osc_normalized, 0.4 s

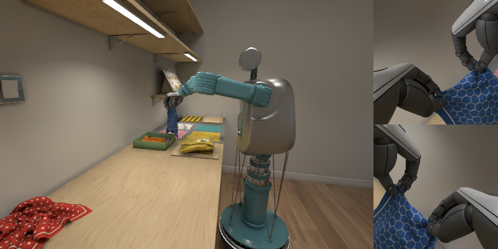R 589 -40 1061, 31 19 -93, 93 16 34, 0, tips 16 43 122, 21 57 124, 5 58 124. L 589 66 1061, 31 -19 -93, -93 16 -34, 0, tips 16 -43 122, 21 -58 124, 4 -57 124. Base. Camera 251 1206 1220, 19 -96 -22, -98 -20 1

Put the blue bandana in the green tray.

[0.008, -0.004, -0.259, -0.001, 0.004, -0.002, 1.00, 0.000, 0.000, 0.000, 0.000, 0.000, 0.000, 0.000, 0.000, 0.000, 0.006, 0.001, -0.259, -0.005, 0.014, -0.002, 1.00, 0.000, 0.000, 0.000, 0.000, 0.000, 0.000, 0.000, 0.000, 0.000, 0.000, 0.000, 0.000]
